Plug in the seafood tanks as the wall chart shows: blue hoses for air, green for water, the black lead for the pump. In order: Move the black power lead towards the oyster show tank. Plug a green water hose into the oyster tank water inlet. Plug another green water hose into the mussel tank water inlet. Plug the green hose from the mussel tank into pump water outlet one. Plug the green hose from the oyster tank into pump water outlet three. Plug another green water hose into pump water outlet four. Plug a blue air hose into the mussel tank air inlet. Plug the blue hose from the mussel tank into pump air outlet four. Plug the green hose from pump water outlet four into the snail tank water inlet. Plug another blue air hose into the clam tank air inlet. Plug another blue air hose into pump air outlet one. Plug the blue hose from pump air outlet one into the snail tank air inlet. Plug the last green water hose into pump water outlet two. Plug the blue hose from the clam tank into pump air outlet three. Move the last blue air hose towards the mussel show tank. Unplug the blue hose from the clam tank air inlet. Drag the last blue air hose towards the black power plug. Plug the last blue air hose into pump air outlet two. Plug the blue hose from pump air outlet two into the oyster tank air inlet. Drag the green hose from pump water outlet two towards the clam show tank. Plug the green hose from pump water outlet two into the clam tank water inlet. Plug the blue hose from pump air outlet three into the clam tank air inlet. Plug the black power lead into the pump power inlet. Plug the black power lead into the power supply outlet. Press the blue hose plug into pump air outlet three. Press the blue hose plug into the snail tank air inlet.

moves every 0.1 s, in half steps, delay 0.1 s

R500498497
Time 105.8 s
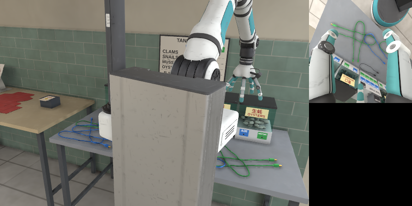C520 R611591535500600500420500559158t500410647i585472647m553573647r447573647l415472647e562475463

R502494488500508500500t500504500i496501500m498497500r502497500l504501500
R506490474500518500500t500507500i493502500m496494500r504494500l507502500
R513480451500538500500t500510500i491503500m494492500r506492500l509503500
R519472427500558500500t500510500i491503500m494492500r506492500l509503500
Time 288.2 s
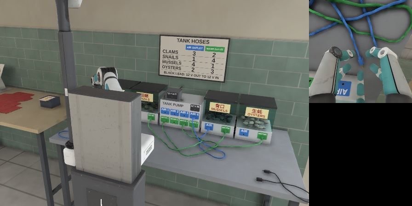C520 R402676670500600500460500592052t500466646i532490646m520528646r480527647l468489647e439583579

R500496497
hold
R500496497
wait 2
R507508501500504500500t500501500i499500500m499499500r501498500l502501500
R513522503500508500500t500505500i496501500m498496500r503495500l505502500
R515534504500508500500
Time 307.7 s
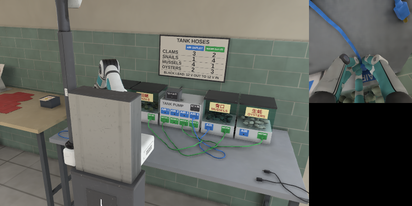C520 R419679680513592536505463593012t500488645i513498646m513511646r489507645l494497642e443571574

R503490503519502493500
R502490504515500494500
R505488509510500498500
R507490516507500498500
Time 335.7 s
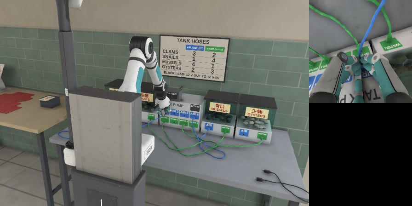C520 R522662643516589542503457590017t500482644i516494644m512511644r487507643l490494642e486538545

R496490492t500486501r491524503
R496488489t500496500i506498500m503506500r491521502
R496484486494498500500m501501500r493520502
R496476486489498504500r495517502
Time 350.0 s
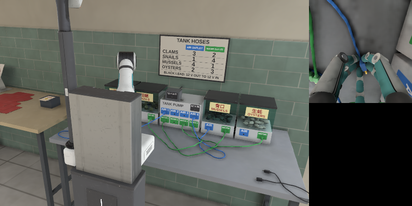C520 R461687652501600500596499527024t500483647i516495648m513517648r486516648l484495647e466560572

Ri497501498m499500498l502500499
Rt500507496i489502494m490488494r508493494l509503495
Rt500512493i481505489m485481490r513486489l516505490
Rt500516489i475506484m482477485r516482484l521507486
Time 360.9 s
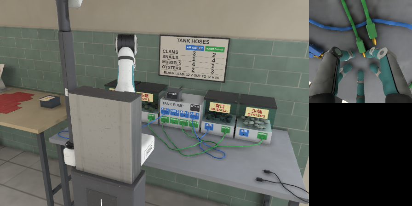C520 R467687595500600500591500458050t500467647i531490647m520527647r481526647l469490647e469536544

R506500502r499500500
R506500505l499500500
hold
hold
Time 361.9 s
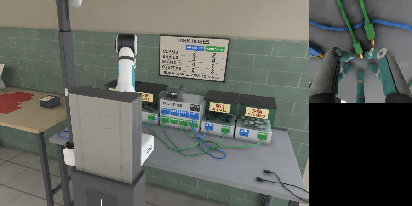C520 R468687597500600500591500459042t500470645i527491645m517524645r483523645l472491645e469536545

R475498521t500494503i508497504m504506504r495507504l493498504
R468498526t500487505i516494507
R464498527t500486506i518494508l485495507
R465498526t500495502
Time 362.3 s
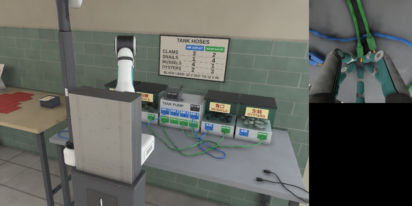C520 R464687601500600500591500460035t500472645i523493645m514519645r486520645l477493645e467538548

R472498521i505498501
R480500515m501501500
R489500507i501499500
Rt500499500
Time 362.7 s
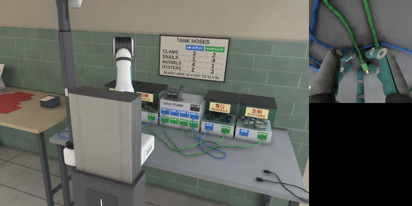C520 R457687607500600500591500460046t500468647i531491647m518524647r482525647l471491647e464540550

R501500498
Ri500499500
hold
R500500500500496500500i500499500
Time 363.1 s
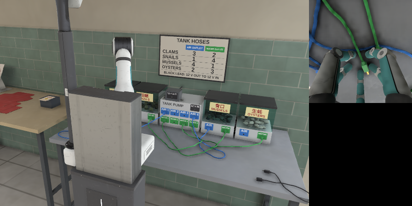C520 R457687607500600500591500460046t500468647i531490647m518525647r482525647l471491647e464540550

R499500502500492500500t500501500i500499500
Ri499499500
hold
Rt500499500
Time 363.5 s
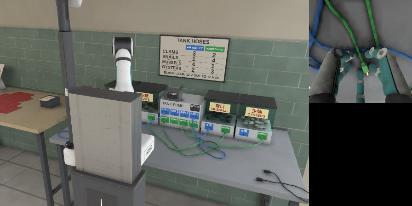C520 R456687608500600500593500463046t500469647i530490647m518525647r481525647l471491647e464540550

R501500498
Rt500502500i499501500m499499500r502498500l502500500
Rt500506500i495502500m497496500r504495500l505501500
Rt500509500i492503500m495493500r505493500l508503500
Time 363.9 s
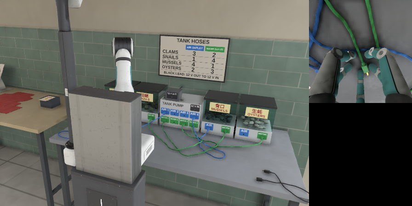C520 R456687608500600500593500463045t500469647i530489647m518525647r482525647l471491647e464540551

Rt500510500i490504500m494491500r506491500l510503500
Rt500511500i489504500m493490500r507491500l511504500
Rt500510500i489504500m500500499r507491500l511504500
Rt500506500i495502500r505495499l506502500
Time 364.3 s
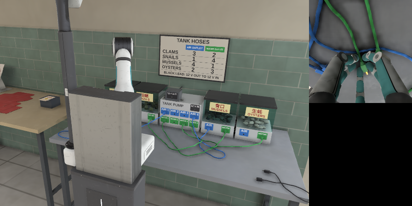C520 R457686608500600500593499463024t500482647i518494647m514517648r486516648l482494647e464540550

Rt500505499i494502499r506494498l505501499
Rt500507496i490503494m490488495r508492494l509503495
Rt500512492i482505489m485481490r512486489l516505489
Rt500516489i477506484m481477485r516482484l520507485
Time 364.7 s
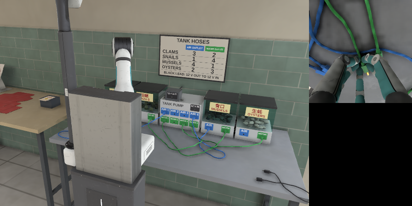C520 R456687608500600500593500463019t500486647i515497647m515518647r490511647l489496646e464540550

Rt500515491i478505486m483481486r516484486l516506488
Rm484484487
hold
hold
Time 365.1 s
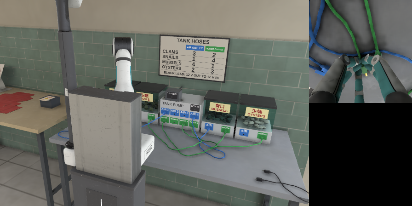C520 R456687608500600500593500463012t500489645i513498645m512511646r488507645l496498641e464540551

Rt500512492i481504488m485485488r516488488l509504493
Rt500512493i482503489m486486489r515489489l508504495
R501496498t500510494i485502491m488488491r513491491l505503496
R501488498i484503491m487488491l506503496
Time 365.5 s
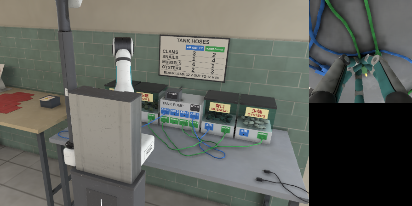C520 R456687608500600500593500463012t500488646i513498646m513512646r488507645l496498641e464540551

R504476498500498500500
R510458498500490500500i483503490m486487490r514490490l507503496
R520444501500480500500t500512493i482503489m486486489r515489489l508504495
R536430504500466500500t500514491i480504487m484484487r516487487l510504493
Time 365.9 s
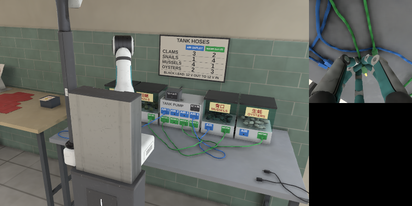C520 R458680608500600500595500468013t500488646i513498646m513512646r488507645l496498641e465538547

R550426506500454500500i479505486m484483486r517486486l511504492
R563432506500446500500t500514491
R576446509500442500500
R591464513501440498500
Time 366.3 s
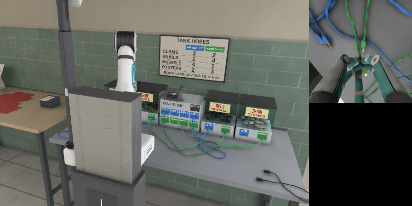C520 R470666609500600500600500503012t500488646i513498646m513512646r488507645l497498641e469532537

R602480515503438497500
R608490512504438495500
R610492512508438494500
R612492513509436492500
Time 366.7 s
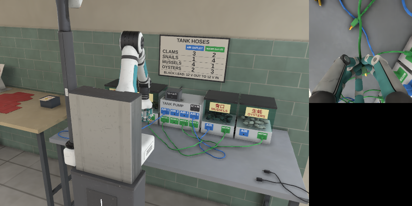C520 R492662613501600503588498548012t500488646i513498646m513512646r488507645l497498641e476532535

R609498513508436491500
R602510512509438489500
R592528509509440489500
R582548508507440488500
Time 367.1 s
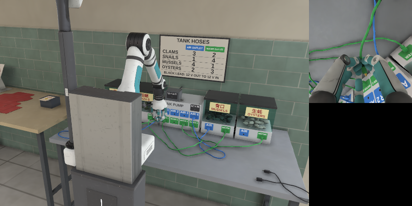C520 R512662615503599510561490579012t500488646i513499646m513512646r488507645l497498641e483533537

R570562509506442487500
R560562516506448487500
R549554523507458488500
R535538530506470490500
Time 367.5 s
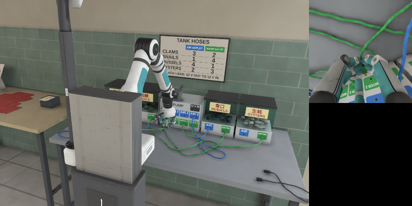C520 R530676619506598517518482597012t500488646i513499645m513512646r488507645l497498641e492540545

R524524531504482493500
R514512527503492497500
R507506516
hold
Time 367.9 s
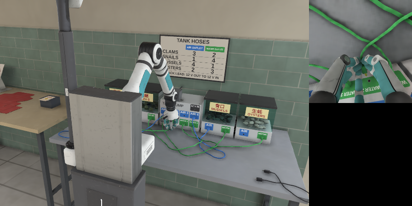C520 R535681626508598520505479598012t500488646i513499645m513512646r488507645l497498641e497545551

hold
hold
R506494515501498498500
R511490530501494498500
R512494529
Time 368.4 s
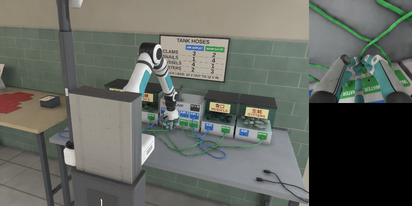C520 R535681628508597521505479598012t500488646i513499645m513512646r488507645l497498641e497546552

R509500521
R507502514
R505500509501500498500
R505492507504500498500
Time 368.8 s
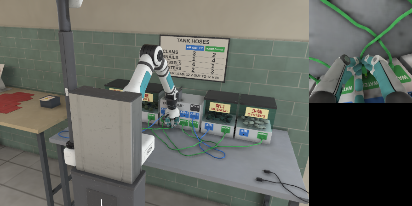C520 R537681633508597521503479598012t500488646i513499645m513512646r488507645l497498641e498549555

R503486503507500498500
R503480503511500496500l511505492
R503478503515500494500
R503482503516500493500
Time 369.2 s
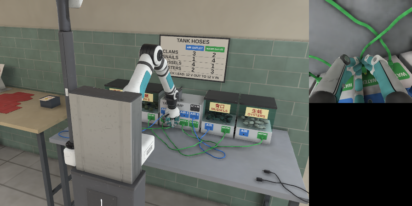C520 R537679634509596525503475597012t500488646i513498646m513512646r488506645l497498641e498547554

R503490505515500494500
Rt500513492i481503488m485487489r515488489l509504494
R505494504504500498500t500509495i487502493m489492493r512493493l503502498
Rt500504498i493500497m492497497r508498497l498500502
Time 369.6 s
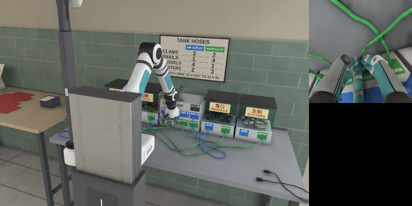C520 R537678634512594533502467594011t500488646i513498646m512509645r488507645l497498641e497545552

Rm493498497
Rm492497497
R503494503504500498500
R503494503511500496500
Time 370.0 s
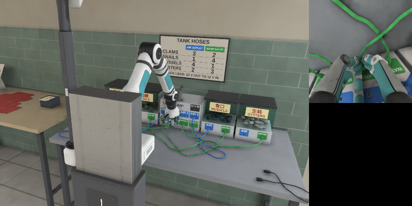C520 R538678634513594533501467594013t500487646i514497646m513510646r488507646l497498641e497545551

R503492503518500494500t500506497
R505490507516500493500
R507490511511500493500
R507492516
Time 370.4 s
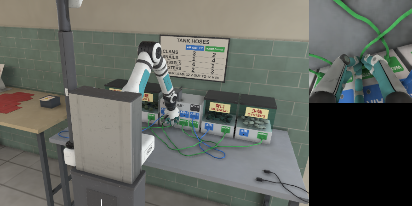C520 R538677634515590540500459591013t500486647i514497647m513509646r488507646l497498642e496544550

R510494522504500498500i492502495r509497496
R512496526i492503496r509498497
R511496525
R509496521
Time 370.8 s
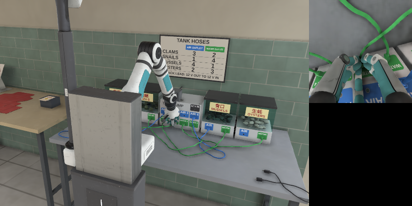C520 R538677636516589542500458591013t500484648i514495647m512509646r488505645l497495642e496545551

hold
hold
R503496505t500507496i495502496m495499498r504500498l495502502
R501496498t500497498i504499499m501507500r498508501l485499504
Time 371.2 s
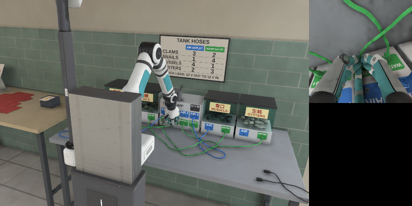C520 R539677637516590542500458591013t500483648i513495647m511509646r489505645l497495642e497545551

R500496494t500486499i515495500m507515501r492517501l475495505
R498496493t500483499i518494501m509517501r490519501l472494505
R496492489i515495501m508513501r490520502
R496488486r491520502l490498501
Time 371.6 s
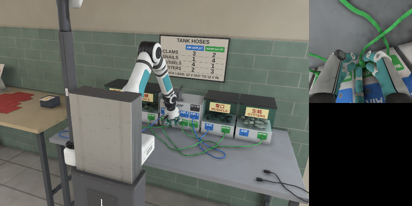C520 R538677636517589543500457590033t500472647i524492646m515521646r485513644l477491646e496544550

R496484486496500502500r493518501
R496476486491500505500m501501500r495516501l499500500
R493464484484500507500r496513502
R490458481478500508500r498510502
